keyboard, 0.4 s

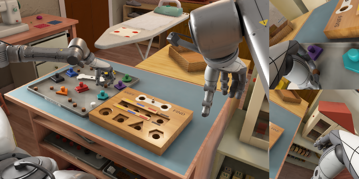R 203 319 502, 0 100 0, 71 0 70, 104, tips 9 -10 133, 25 112 135, 7 113 135, -11 113 131. L -139 593 1066, 5 100 1, -98 5 -21, 6, tips 17 -35 122, 18 -66 124, 7 -47 80, -11 -44 71. Camera 611, 0 50 87, 100 -1 0

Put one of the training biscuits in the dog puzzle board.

L> x6 thumb 0 -1 0 index 0 3 -1 middle 0 0 -2 ring 0 0 -2
